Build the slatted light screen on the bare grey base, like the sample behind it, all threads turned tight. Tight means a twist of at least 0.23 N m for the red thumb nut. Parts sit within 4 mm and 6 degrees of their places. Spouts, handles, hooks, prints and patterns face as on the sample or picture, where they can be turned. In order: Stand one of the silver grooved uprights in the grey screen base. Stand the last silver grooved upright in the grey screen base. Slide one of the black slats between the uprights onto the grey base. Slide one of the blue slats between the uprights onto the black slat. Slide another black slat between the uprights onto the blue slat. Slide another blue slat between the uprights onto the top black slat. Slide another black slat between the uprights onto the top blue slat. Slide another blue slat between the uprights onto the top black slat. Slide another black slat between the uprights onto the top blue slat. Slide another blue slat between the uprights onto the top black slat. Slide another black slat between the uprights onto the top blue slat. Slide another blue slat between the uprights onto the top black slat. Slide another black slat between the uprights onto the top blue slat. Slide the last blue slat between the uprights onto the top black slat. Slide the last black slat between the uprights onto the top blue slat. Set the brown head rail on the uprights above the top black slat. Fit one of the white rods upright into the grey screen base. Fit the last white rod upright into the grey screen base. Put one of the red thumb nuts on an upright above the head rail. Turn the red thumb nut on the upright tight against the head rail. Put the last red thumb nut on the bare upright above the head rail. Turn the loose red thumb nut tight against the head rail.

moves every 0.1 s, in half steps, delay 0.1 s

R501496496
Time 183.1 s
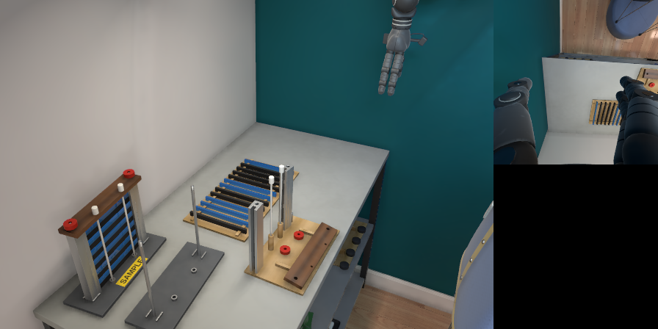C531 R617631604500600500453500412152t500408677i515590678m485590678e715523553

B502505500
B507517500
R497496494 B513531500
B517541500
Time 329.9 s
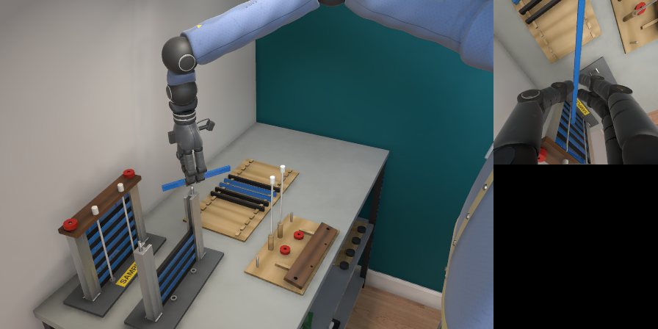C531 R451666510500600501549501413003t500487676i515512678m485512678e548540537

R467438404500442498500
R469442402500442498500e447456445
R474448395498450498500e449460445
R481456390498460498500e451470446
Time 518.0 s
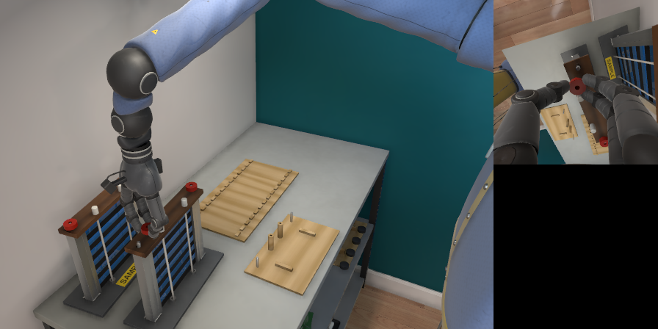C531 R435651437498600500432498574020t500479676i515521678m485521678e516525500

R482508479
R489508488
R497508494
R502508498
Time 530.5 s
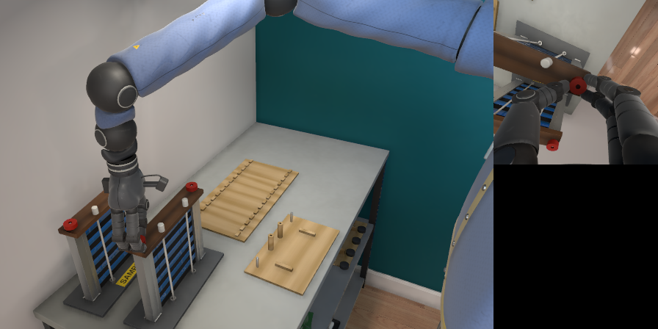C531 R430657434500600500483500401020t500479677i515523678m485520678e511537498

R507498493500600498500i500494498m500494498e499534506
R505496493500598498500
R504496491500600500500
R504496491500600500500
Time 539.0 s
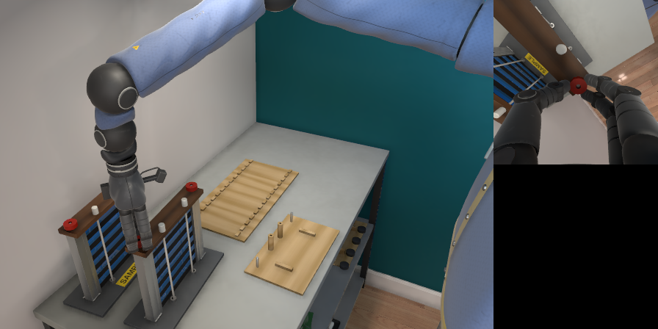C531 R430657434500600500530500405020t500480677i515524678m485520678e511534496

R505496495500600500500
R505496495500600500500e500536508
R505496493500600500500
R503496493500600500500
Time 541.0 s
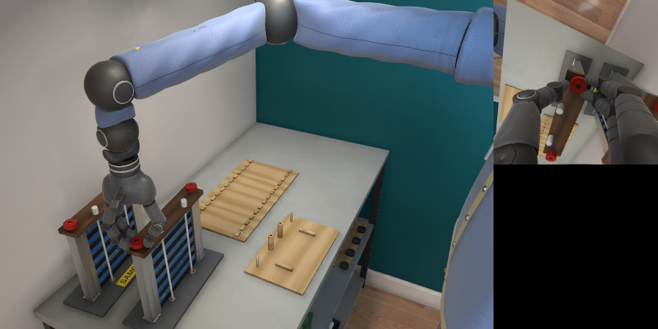C531 R431657433500600499401500516023t500478678i515526679m485521678e512554502

Rt500492500i500505500m500508500
Rt500494499i500502500
Ri500499500m500503500
hold
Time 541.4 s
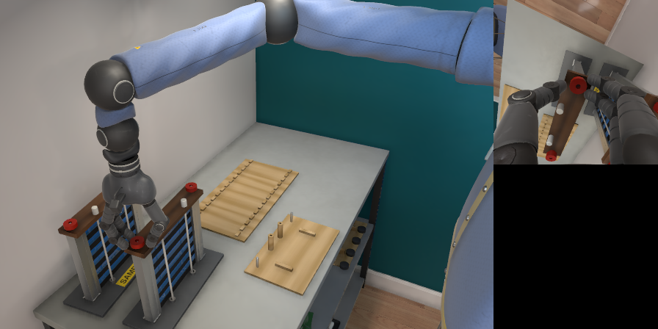C531 R431657433500600499401500516034t500472678i515530679m485527678e512554502

R502496498500496500500m500499500
R502492498500464500500
R502488500500424500500
R502488500500404500500e497470493
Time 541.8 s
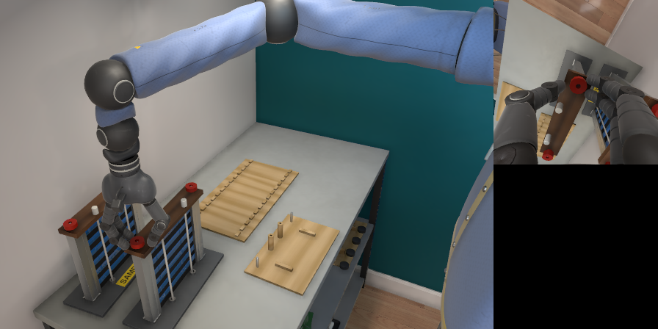C531 R431656433500600499400500505036t500470677i515528679m485528678e512553502

R502490500500402500500e496464491
R500494500500400500500
R500496500500402502500
R500496498500402502500
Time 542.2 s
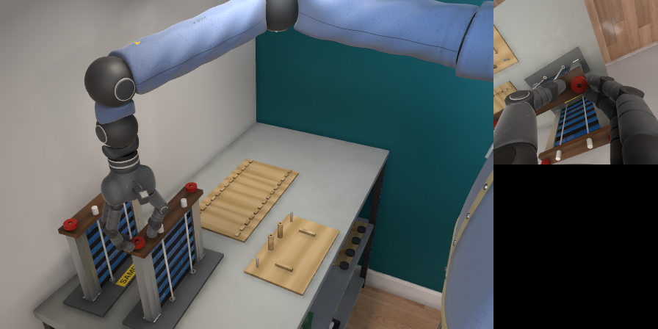C531 R431655434501600500422500438036t500470677i515528679m485528678e512545501

R500498500500400500500e495470487
R498498498500400500500
R497496496500402500500
R499496496500400500500
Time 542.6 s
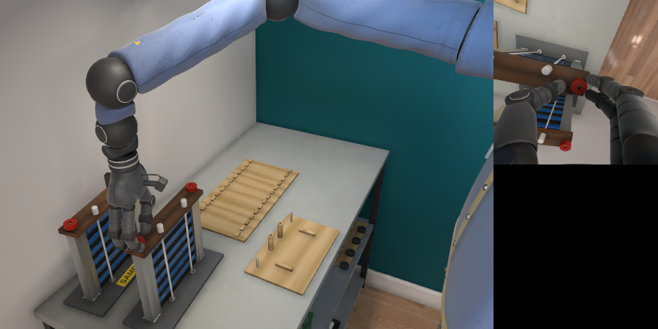C531 R431655434500600500483500401036t500470677i515528679m485528678e512539499

R499498496500400500500e497466484
R500498498500398502500
R499498496500398500500
R499496494500398500500e493466475
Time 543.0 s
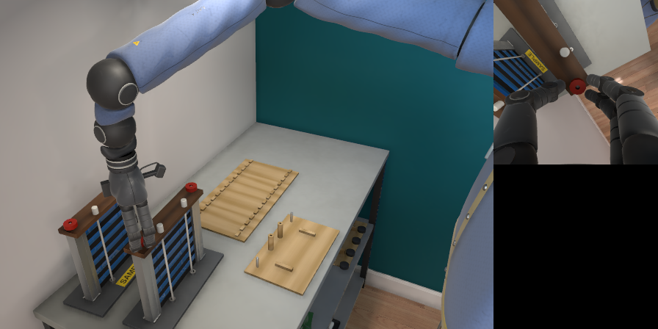C531 R430655434500600500555500417036t500470677i515528679m485528678e511531496

R499496494500396500500
R501496496500396502500
R503498493500396500500e497464476
R501498496500396500500
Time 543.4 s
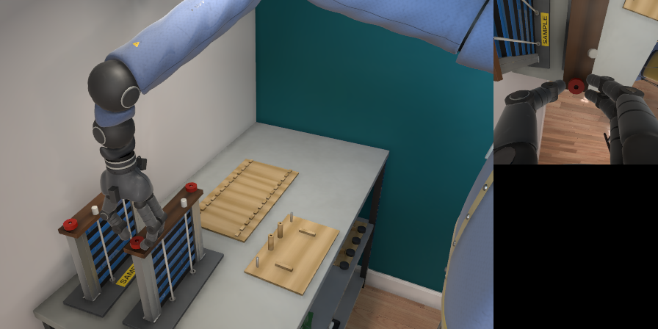C531 R430655434500600501598500478036t500470677i515528679m485528678e511523491

R501498496500398500500
R503498493498396500500e499462472
R503496493498394500500
R503496495500392500500
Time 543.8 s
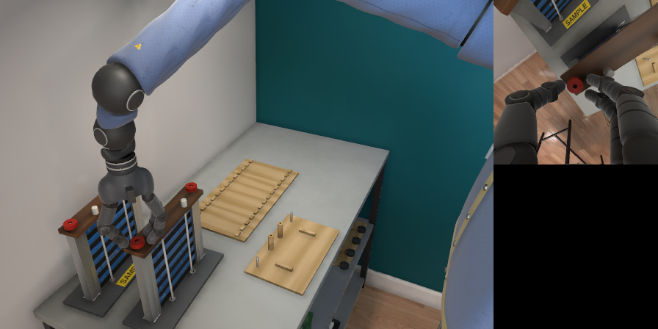C531 R430655433500600500585500552036t500470677i515528679m485528678e511514485

R503496495500392500500
R504498497500390500500e498462460
R504502497498392500500
R506504497498392500500
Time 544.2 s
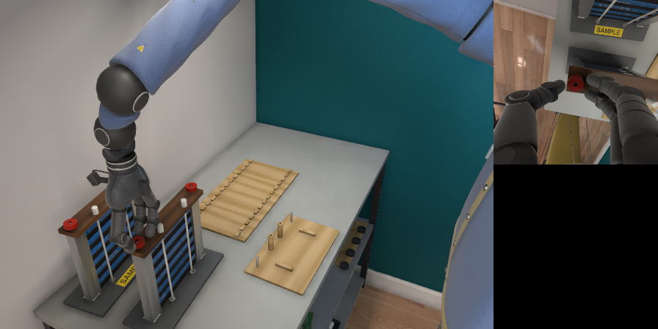C531 R430655433500600500531500595036t500470677i515528679m485528678e511505477

R506506499500392500500
R504506499500404500500
R502502498500446500500e495490473
R500498498500482500500
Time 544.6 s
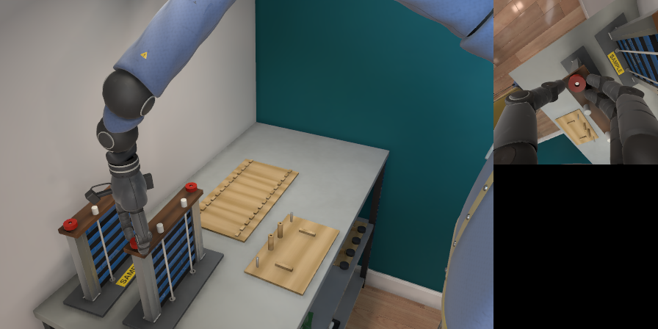C531 R431657433500600500447500585036t500470677i515528679m485528678e510498468

R502498498
hold
hold
hold
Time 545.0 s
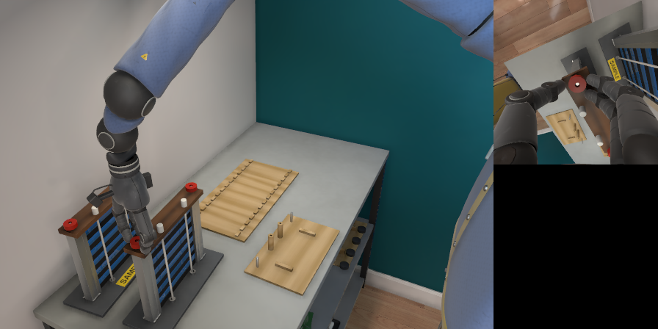C531 R431657433500600500440500580036t500470677i515528679m485528678e510497466

hold
R501498494
hold
hold
Rt500502500i500497499m500498500
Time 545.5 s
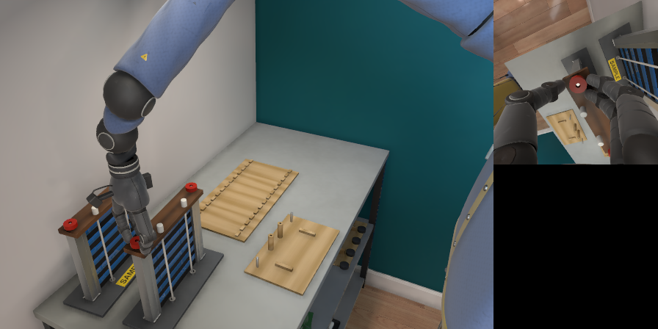C531 R431657433500600500440500580036t500470677i515528679m485528678e510497466

Rt500505500i500494500m500495500
Rt500505500i500494500m500495500
Rt500505500i500500499m500495500
Rt500505500i500501499m500495500
Rt500505500m500495500
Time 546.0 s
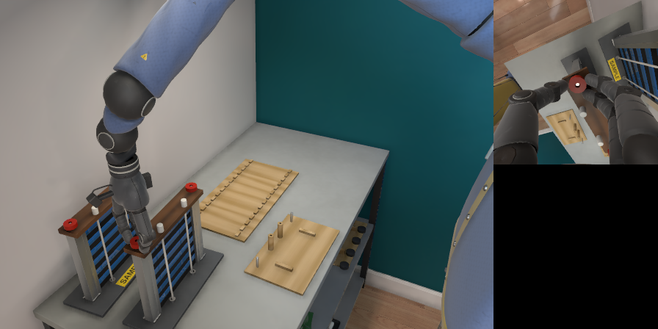C531 R431657433500600500441500580027t500475677i515525679m485523678e510497466

Rt500505500m500495500
Rt500499500m500495500
Rt500502499m500499499
Rt500505498i500497499m500497498
Rt500508497i500495499m500496498
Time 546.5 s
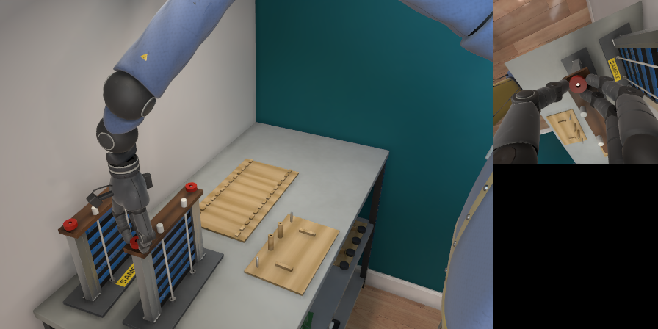C531 R431657433500600500440500580023t500478677i515527678m485519678e510497466

R497498496500530502500t500505498i500497499m500497499
R495498493500572502500t500506498e496540542
R493496493500600500500i500497499m500496499e494566566
R491496496500608500500t500507498i500496499
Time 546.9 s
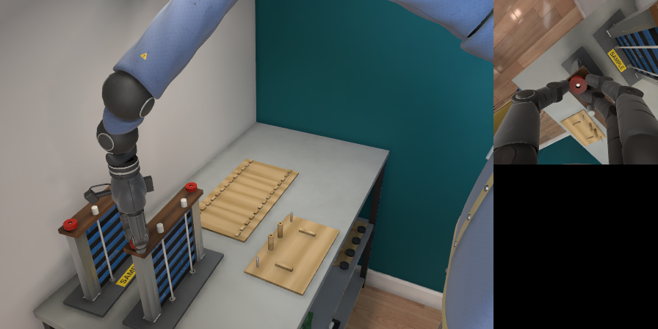C531 R431657432500600500462500592021t500479676i515526678m485519678e510500470

R491496498500610500500t500508497i500495499m500494498
R493496497502610500500
R496496499502610500500
R496496501502608502500
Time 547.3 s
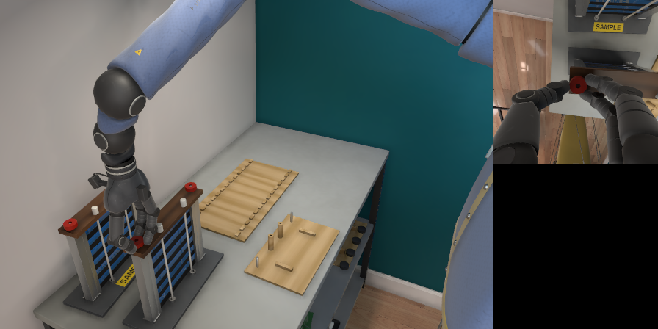C531 R430657432500600500548500588020t500480676i515525678m485519678e510512482

R496496503502608502500
R497496505500606500500e498544523
R499496504500606500500
R501496504502606500500
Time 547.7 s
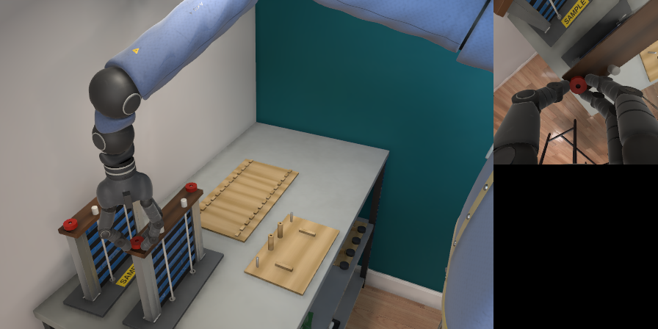C531 R429657432500600500596500528020t500479676i515525678m485519678e510522488

R501496504502604500500
R503496504502600500500e500528512
R505496503502592500500
R505496503502590500500e500526508
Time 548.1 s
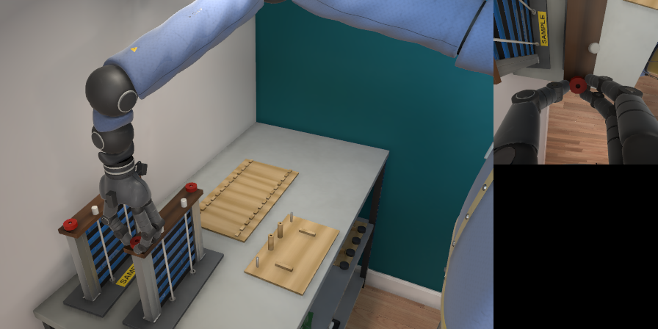C531 R429657433500600500590500456020t500479676i515525678m485518678e510529493

R507496503500592500500
R506496501500598500500
R508494500500600498500
R508496498500600498500e500536510
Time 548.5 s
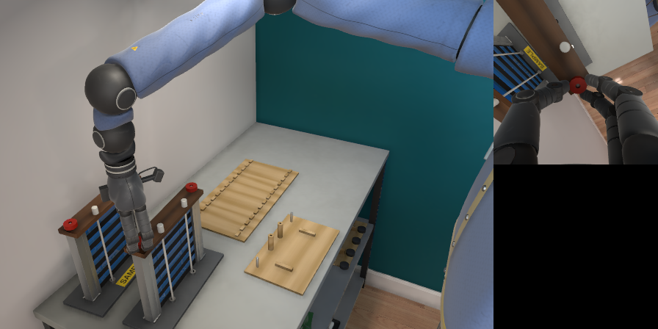C531 R429657433500600500540500409020t500479676i515525678m485518678e511536496

R507496497502600498500e496532503
R507496497502600500500e496536503
R507496495500600500500e499538506
R507496493500600500500e499536504
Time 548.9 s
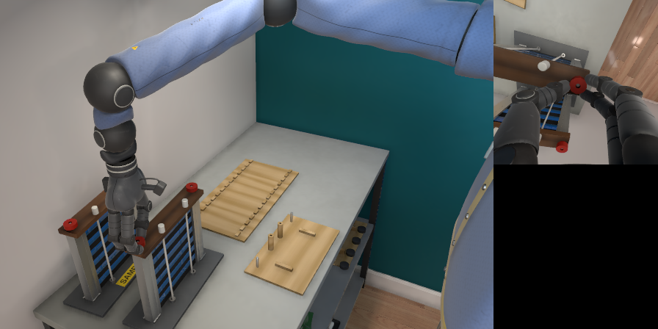C531 R430657434500600500468500405020t500479676i515525678m485518678e511543499

R505494493500600500500e498534502
R504494491500600498500
R504494489500600498500
R504494487500598500500e498530500
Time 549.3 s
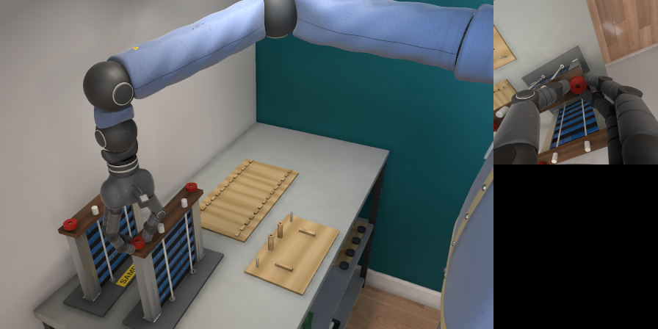C531 R430657434500600500418500443020t500479676i515525678m485518678e512550500

R502494487500594500500e497510496
R502494487500586500500e497504496
R500494488500556500500
hold
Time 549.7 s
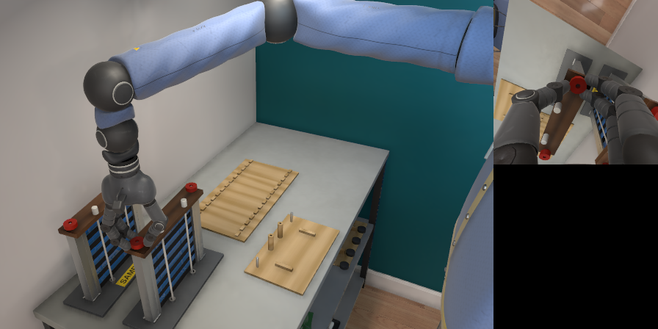C531 R431657434500600500401500514020t500479676i515525678m485518678e512553501

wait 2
Rt500504499i500498499m500497499
Rt500501500i500499500m500499500
Rt500499500i500501500m500501500
Rt500497500i500503500m500503500
Rt500496500i500504500m500504500
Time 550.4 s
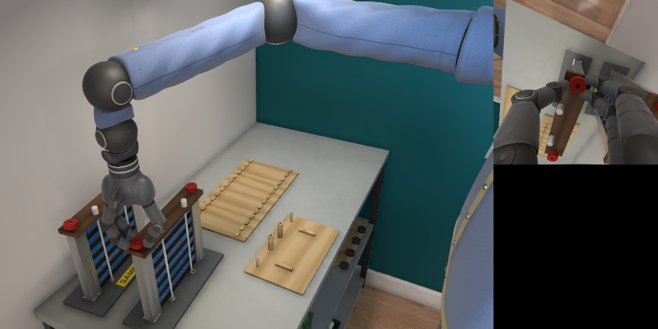C531 R431657433501600500402501518023t500477677i515525678m485519678e512553501

Rt500494500i500505500m500508500
Ri500502500m500508500
Ri500499500m500508499
Rm500503500
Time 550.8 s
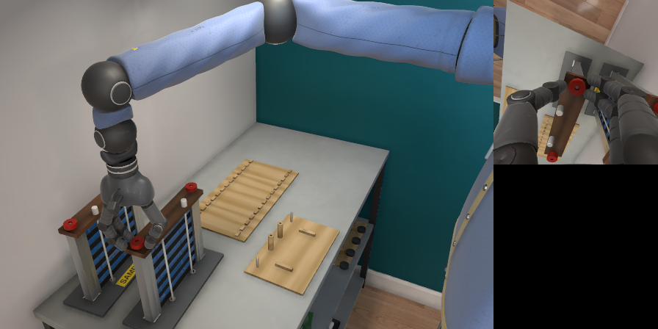C531 R431657432500600500402500518035t500471677i515530678m485527678e511553500

Rm500499500
R502496498500482500500m500498500
R502490500500444500500
R502486500500414502500
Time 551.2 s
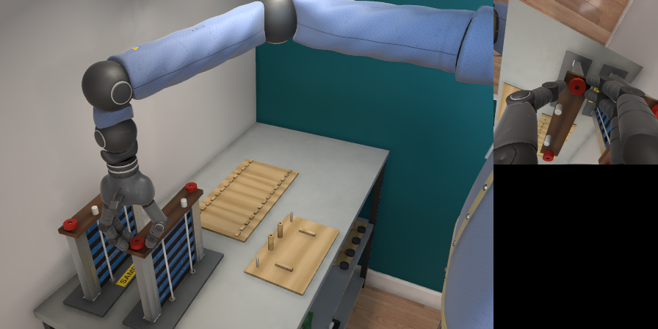C531 R431657433500600499400501507035t500471677i515528678m485528678e512553500

R502488500500402502500e499470496
R502494500500400500500e499468494
R500494500500400500500
R500496500500400500500
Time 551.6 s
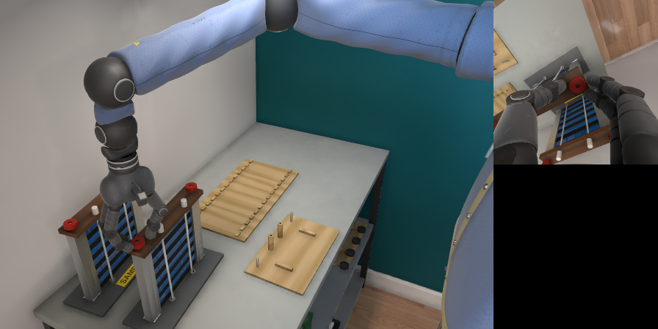C531 R431655433500600500420500440035t500471677i515528678m485528678e512546500

R500496500500400500500e495468487
R498496498500400500500
R499498496500402500500
R499498496500402500500
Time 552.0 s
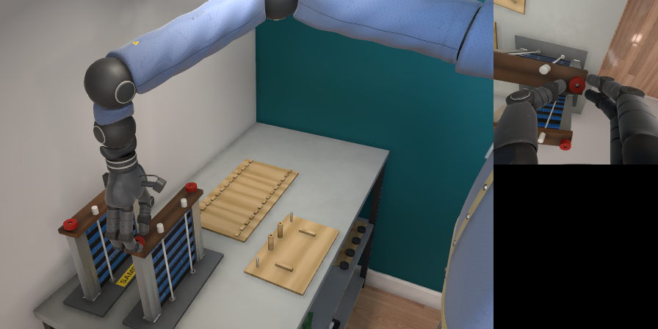C531 R430655434501600500482500402035t500471677i515528678m485528678e511539498

R500498498500400500500e495470483
R498496498500398502500
R499496496500396502500e496464480
R499498494500396500500
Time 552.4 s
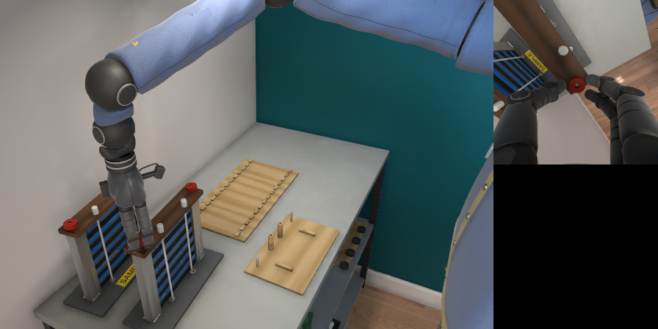C531 R430655434500600500545500411035t500471677i515528678m485528678e511532495

R499498494500396500500
R499498496500396500500e497460476
R501498494500396500500
R501496494500396500500
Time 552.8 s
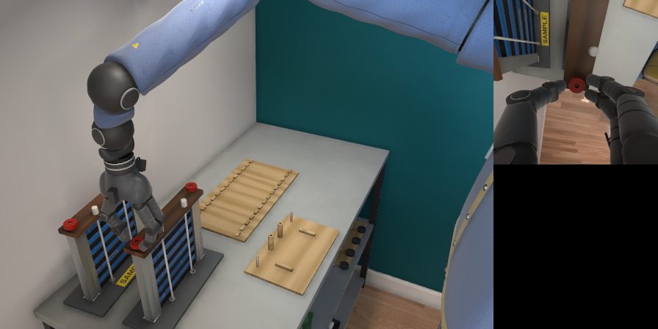C531 R429655433500600500595500468035t500471677i515528678m485528678e510523490

R503496495500398500500
R503496495498396500500e499462472
R503498495498394500500
R503498495500392500500
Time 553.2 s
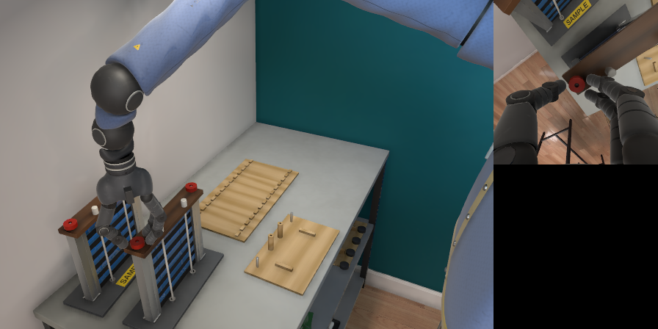C531 R430655433500600500586500552035t500471677i515528678m485528678e510514484

R503496495500390502500
R503496495498392500500e498460460
R504500497498392500500
R506504497500390500500
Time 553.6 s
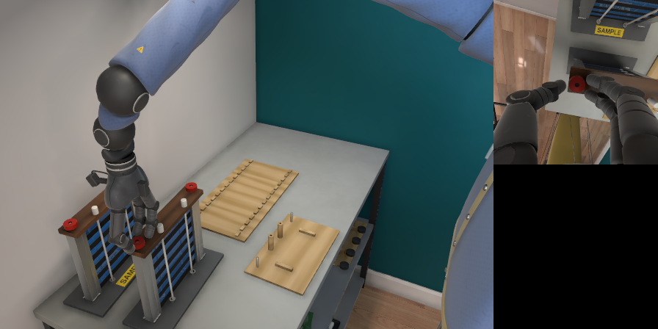C531 R430655432500600500532500595035t500471677i515528678m485528678e510505477

R506506497500392500500
R504506497500394500500
R502504500500424500500
R502500500500466500500
